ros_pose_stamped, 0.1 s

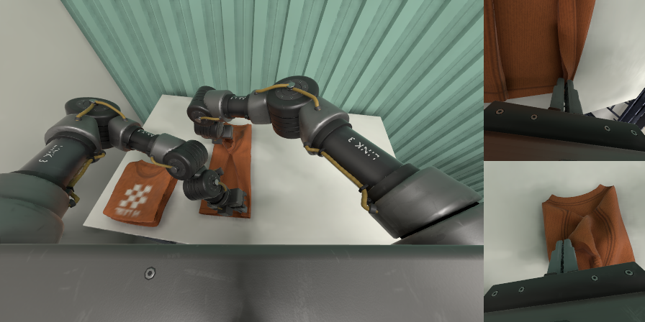R 608 82 43, 52 -10 -85, -9 -99 6, 2. L 299 -1 25, -4 -50 -87, -8 -86 50, 4. Base. Head 0 58. Camera 119 0 622, 53 0 -85, 0 -100 0
right_pose: {position: {x: 0.6076, y: 0.0824, z: 0.0433}, orientation: {x: 0.961, y: -0.035, z: 0.271, w: 0.040}}
right_gripper: {position: 0.0017}
left_pose: {position: {x: 0.2989, y: -0.0011, z: 0.0247}, orientation: {x: 0.965, y: -0.042, z: -0.008, w: 0.259}}
left_gripper: {position: 0.0039}
base: {forward: 0.0000, left: 0.0000, turn_left: 0.000}
head: {pan: 0.003, tilt: 1.011}

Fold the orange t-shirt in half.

right_pose: {position: {x: 0.6068, y: 0.0688, z: 0.0548}, orientation: {x: 0.963, y: -0.033, z: 0.265, w: 0.044}}
right_gripper: {position: 0.0023}
left_pose: {position: {x: 0.2989, y: -0.0010, z: 0.0247}, orientation: {x: 0.965, y: -0.042, z: -0.008, w: 0.259}}
left_gripper: {position: 0.0044}
